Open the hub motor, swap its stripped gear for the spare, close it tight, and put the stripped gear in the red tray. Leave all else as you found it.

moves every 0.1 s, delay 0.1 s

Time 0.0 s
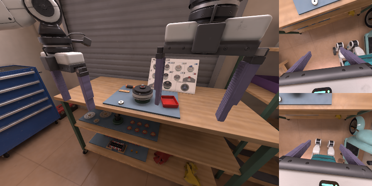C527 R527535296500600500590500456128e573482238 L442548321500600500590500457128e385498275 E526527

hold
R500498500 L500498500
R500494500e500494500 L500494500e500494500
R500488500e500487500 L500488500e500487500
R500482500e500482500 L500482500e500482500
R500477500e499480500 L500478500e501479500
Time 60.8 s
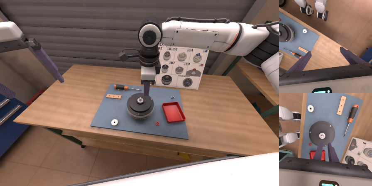C549 R505587329502600507505493600021e580522307 L412557305500600500415500447128e372514247 E492549

R469502550504502500500e459502506
R469505550504503500500e455504504
R470515547504503500500
R473526543504503500497
R480539533504503501497
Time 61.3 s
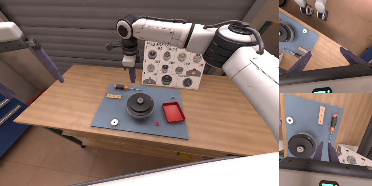C549 R487593357502599511511489599021e549527310 L412557305500600500415500447128e372514247 E492549

R487548523504503501500
R494544514504502500500
R497534507503501500500
R499519502
hold
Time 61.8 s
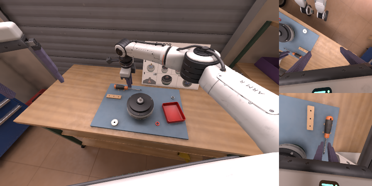C549 R483611363502599515515485598018e542537309 L412557305500600500415500447128e372514247 E492549

R501501501501500500500
hold
hold
hold
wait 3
R499514503e495503498
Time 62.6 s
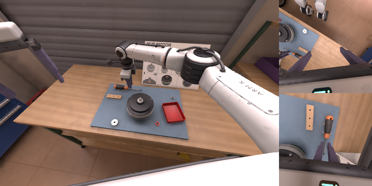C549 R483612364502599516515484598018e542538309 L412557305500600500415500447128e372514247 E492549

R499527505
R499525504500499500500
R500516503
hold
R499502500
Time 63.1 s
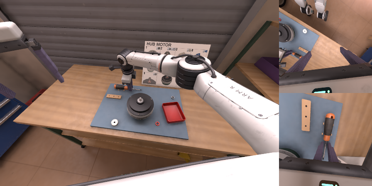C549 R483622366502599516514484598018e539542307 L412557305500600500415500447128e372514247 E492549

hold
R500500500500500500482
hold
hold
hold
hold
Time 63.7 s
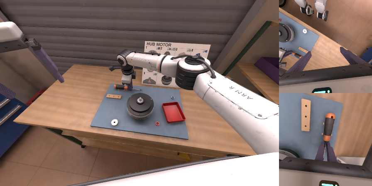C549 R483622366502599516514484598006e538543307 L412557305500600500415500447128e372514247 E492549

hold
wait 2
R500486500 L513498511500506494460
R499471500500500501500 L526496522499512487460
R498461499501500508500 L533494527499514484460
R497456495502500516500 L536494530501515482460
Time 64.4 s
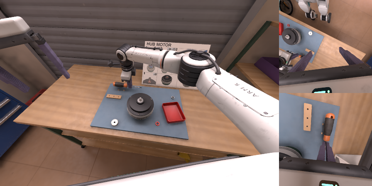C549 R482614365500599516514484598005e540539308 L420556311513599498410511457109e374515251 E492549

R497453489503500520500e559482506 L538493531502516481460e515503524
R496454483503500521500e558486501 L538492531503516481467
R496456475502500521500e556491496 L538492531505515481500
R497459469501500521500 L537492531505514480500
R498463465501500521500 L537492531506513480500
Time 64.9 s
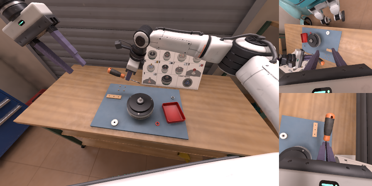C549 R481587354461589523521484596005e576531309 L443551330550586493413549489055e385518269 E492549

R498466464502499521500 L536492531507513481500
R499472468501499518500 L530493527507511484500
R499478476500499513500 L523494520506507487500
R499488487500499507500 L512497511504503492500
R499496496 L503499504
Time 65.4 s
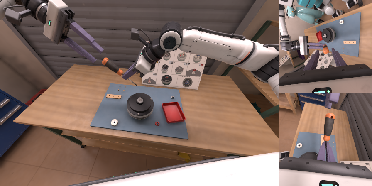C549 R480573340438574525524488596005e593533303 L457547342569571490429570509055e396523279 E492549

hold
R500500500
hold
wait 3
L510510498e497503498
R500500500500500501500 L521522496e495509498
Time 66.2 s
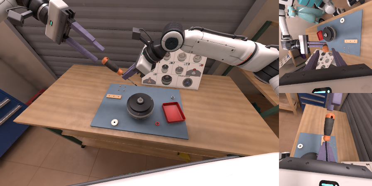C549 R480573340437574525524488596005e594534303 L457547343570571491430571509055e396524279 E492549

L529531496e496514498
L533533496
L531531496
L526526496
L518518497
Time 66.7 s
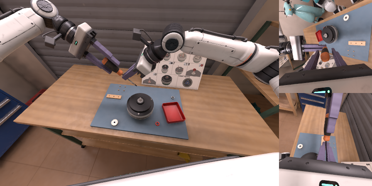C549 R480573340437573525524488596005e594534302 L472563341570571491430571509055e396531279 E492549

L510510499
L505504500
hold
hold
L499500499501500500460
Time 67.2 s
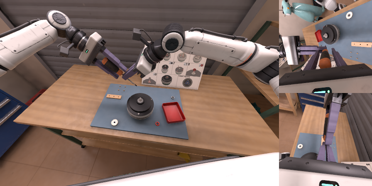C549 R480573340437573525524488596005e594534302 L478569340570571491430571509055e397534280 E492549

L499500500501500500460
L500499500500500500460
hold
L500500500500500500466
hold
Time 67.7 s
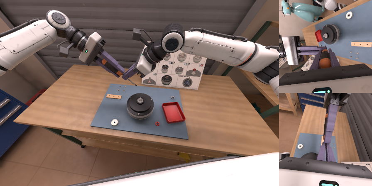C549 R480573340437573525524488596005e594534302 L478569340570571491430571510029e396534280 E492549

hold
hold
hold
hold
hold
R500500500500500500517
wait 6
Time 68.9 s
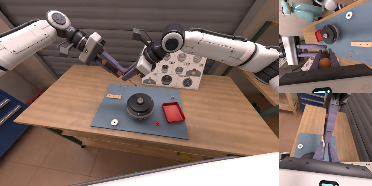C549 R480573340437573525524488596022e594534302 L478569340570571491430571510029e396534280 E492549

hold
R513487495
R527476490499501499500
R543481485496503496500
R554493482492504492500 L501499498501501501500
R560502481490506489500e529489477 L507495487504504508500
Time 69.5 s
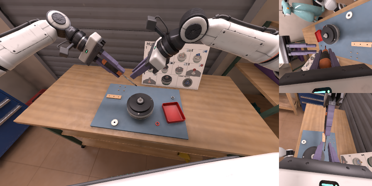C549 R494566335441577524527491596022e602531298 L478569340570571491430571510029e396534280 E492549

R562508480489507487500e528491476 L513491475507507516500
R563510479489508487500e526494475 L517489469509509519500
R563511480490508487500 L518491468509510520500e514467504
R562511480490508486500 L518493468508510520500e521466506
R563510480490508486500 L519493468507510520500e527468507
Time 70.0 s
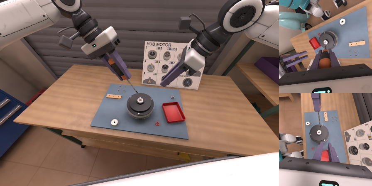C549 R529570324462591515540501592022e618527283 L486564325543590495415542530029e399521281 E492549

R563510480491509486500 L519495468506511521500e534470508
R563509480492509486500 L520497468505512521500e541471508
R564509480492509485500 L519498470503511519500e544475506
R562509481492509485500 L517499474502509516500e541480504
R551507484494508488500 L510500485501506510500
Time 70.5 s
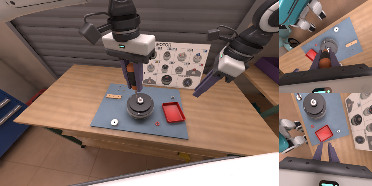C549 R563575313488599505555503583022e628528269 L496562308505600499414505551029e419505285 E492549

R537504488496506491500 L503500495
R520502494497503494500
R506501499
R501501500
hold
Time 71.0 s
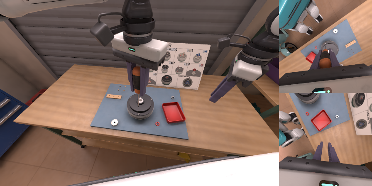C549 R577577309500600500561501579022e631530262 L498562306500600500416500554029e426502285 E492549

hold
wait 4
L500514500
L500528500
L500531500
L501525500e498509503
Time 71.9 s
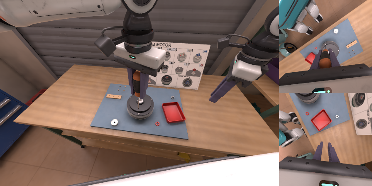C549 R577577309500600500561501579022e631530262 L498569306499600500416500554029e425505287 E492549

L501514499
hold
L500500500
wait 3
L500501500
L500503501
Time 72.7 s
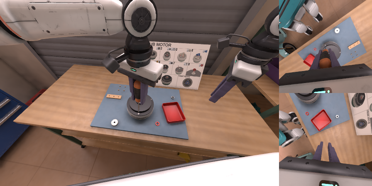C549 R577577309500600500561501579022e631530262 L498576305500600500416500554029e425508287 E492549

L500504501
L500504500
L500503500
L500503500
hold
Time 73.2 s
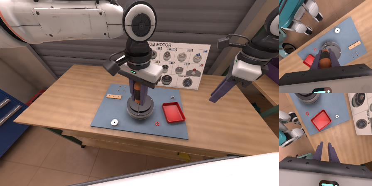C549 R577577309500600500561501579022e631530262 L498578306500600500416500554029e425509288 E492549

hold
hold
L499501500501477499500
L499501500501455499500e499491496
L500501501500449500500
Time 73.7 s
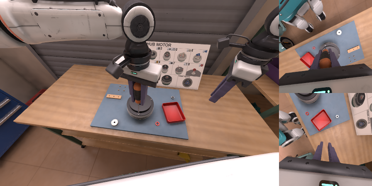C549 R577577309500600500561501579022e631530262 L498578306500600500405500532029e425509288 E492549

L500500501500449500500e503488496
L500500500501448500500
L499500500501448500500e502487495
L499500501500448500500
L500500501500448500500e504486494
